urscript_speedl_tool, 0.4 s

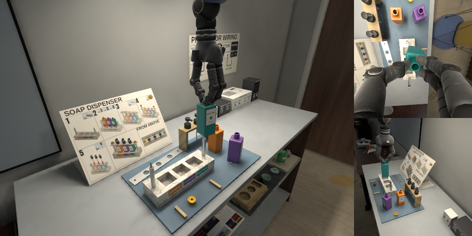R 90 201 592, 3 100 -4, 58 -4 -81, 8, tips 0 -15 175, 15 16 178, -15 15 177. Base. Camera 1341, -1 42 91, 100 3 0

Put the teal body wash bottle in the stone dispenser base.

speedl(in_tool([-0.062, -0.062, 0.186, 0.00, 0.01, -0.30]), a=5)
rq_move(255)
set_thumb([0.000, 0.000, 0.000])
set_index([0.000, 0.000, 0.000])
set_middle([0.000, 0.000, 0.000])
set_base([0.000, 0.000, 0.000])
